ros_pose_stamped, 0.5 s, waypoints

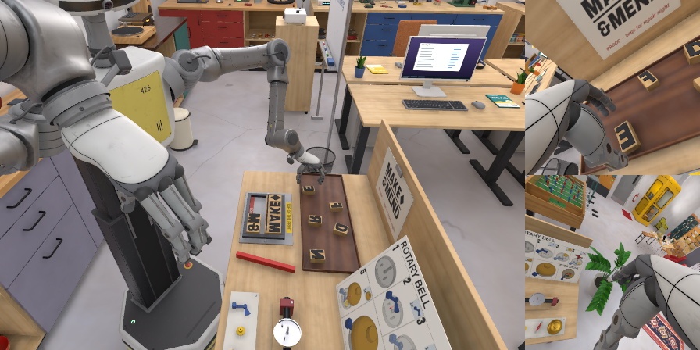R 596 -313 1484, 0 0 -100, 100 0 0, 104, tips 9 -10 133, 25 112 135, 7 113 135, -11 113 131. L 473 492 930, 0 0 -100, -80 -60 0, 73, tips 11 -6 134, 25 -95 135, 6 -95 136, -11 -44 71. Base. Camera 852 -476 1776, -42 66 -62, 84 54 0
right_pose: {position: {x: 0.5963, y: -0.3132, z: 1.4840}, orientation: {x: -0.707, y: -0.707, z: 0.001, w: 0.001}}
right_gripper: {position: 0.1037}
right_thumb: {thumb_x: 0.0088, thumb_y: -0.0100, thumb_z: 0.1331}
right_index: {index_x: 0.0249, index_y: 0.1122, index_z: 0.1349}
right_middle: {middle_x: 0.0065, middle_y: 0.1127, middle_z: 0.1353}
right_ring: {ring_x: -0.0114, ring_y: 0.1131, ring_z: 0.1314}
left_pose: {position: {x: 0.4729, y: 0.4917, z: 0.9298}, orientation: {x: 0.896, y: -0.444, z: 0.000, w: 0.001}}
left_gripper: {position: 0.0728}
left_thumb: {thumb_x: 0.0113, thumb_y: -0.0063, thumb_z: 0.1341}
left_index: {index_x: 0.0255, index_y: -0.0951, index_z: 0.1353}
left_middle: {middle_x: 0.0065, middle_y: -0.0954, middle_z: 0.1356}
left_ring: {ring_x: -0.0110, ring_y: -0.0436, ring_z: 0.0710}
base: {forward: 0.0000, left: 0.0000, turn_left: 0.000}

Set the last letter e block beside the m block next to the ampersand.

right_pose: {position: {x: 0.5964, y: -0.3132, z: 1.4840}, orientation: {x: -0.707, y: -0.707, z: 0.000, w: 0.001}}
left_pose: {position: {x: 0.4748, y: 0.4934, z: 0.8940}, orientation: {x: 0.896, y: -0.444, z: 0.003, w: -0.002}}
left_gripper: {position: 0.0560}
left_thumb: {thumb_x: 0.0129, thumb_y: -0.0138, thumb_z: 0.1341}
left_index: {index_x: 0.0254, index_y: -0.0849, index_z: 0.1353}
left_middle: {middle_x: 0.0064, middle_y: -0.0855, middle_z: 0.1356}
left_ring: {ring_x: -0.0110, ring_y: -0.0434, ring_z: 0.0705}
base: {forward: 0.0001, left: 0.0000, turn_left: 0.000}
